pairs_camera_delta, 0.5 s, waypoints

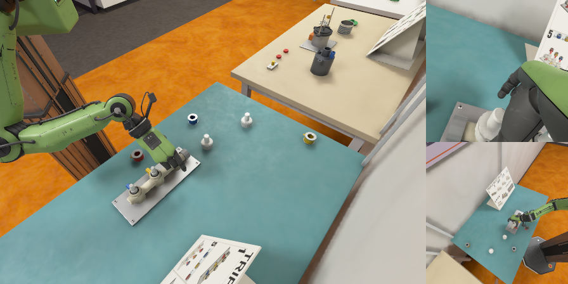R -117 54 704, 23 48 85, 63 59 -51, 53, tips 14 -1 124, 15 91 125, 6 44 75, -10 40 66. Base. Camera 641, -4 -63 -77

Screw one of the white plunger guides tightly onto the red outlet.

position x=-12 y=-9 z=+8 rotation rx=+2.0 ry=+0.9 rz=-2.8 grip=-3 thumb thumb_x=+1 thumb_y=+3 thumb_z=+0 index index_x=+0 index_y=+0 index_z=+0 middle middle_x=+0 middle_y=-1 middle_z=+1 ring ring_x=+0 ring_y=+0 ring_z=+0 | base forward=+0 left=+0 turn_left=+0.0
